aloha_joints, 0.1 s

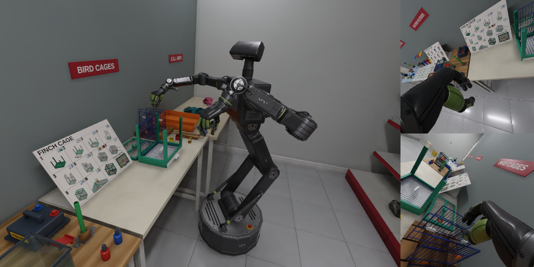R joints 86 73 -92 80 139 -42 -68, 560 -376 247, 33 21 -92, 61 70 37, 15, tips 15 32 124, 24 62 126, 6 62 125, -10 40 66, -21 39 59. L joints 139 96 -110 122 85 -85 27, 374 409 355, -1 1 -100, -100 0 1, 23, tips 15 -28 124, 23 -65 126, 6 -66 125, -10 -40 66, -21 -38 59. Torso joints 471. Base. Camera 607 1142 691, -24 -88 -41, -97 24 5
[2.434, 1.673, -1.918, 2.135, 1.483, -1.478, 0.463, 0.24, 0.015, -0.028, 0.124, 0.023, -0.065, 0.126, 0.006, -0.066, 0.125, -0.010, -0.040, 0.066, -0.021, -0.038, 0.059, 1.495, 1.275, -1.602, 1.398, 2.428, -0.731, -1.187, 0.16, 0.015, 0.032, 0.124, 0.024, 0.062, 0.126, 0.006, 0.062, 0.125, -0.010, 0.040, 0.066, -0.021, 0.039, 0.059, 0.471, 0.000, 0.000, 0.000]

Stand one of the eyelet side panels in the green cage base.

[2.436, 1.669, -1.918, 2.131, 1.485, -1.481, 0.463, 0.23, 0.015, -0.028, 0.124, 0.024, -0.065, 0.126, 0.006, -0.066, 0.125, -0.010, -0.040, 0.066, -0.021, -0.039, 0.059, 1.422, 1.211, -1.519, 1.125, 2.593, -1.040, -1.481, 0.16, 0.015, 0.032, 0.124, 0.024, 0.062, 0.126, 0.006, 0.063, 0.125, -0.010, 0.040, 0.066, -0.021, 0.039, 0.059, 0.470, 0.000, 0.000, 0.000]
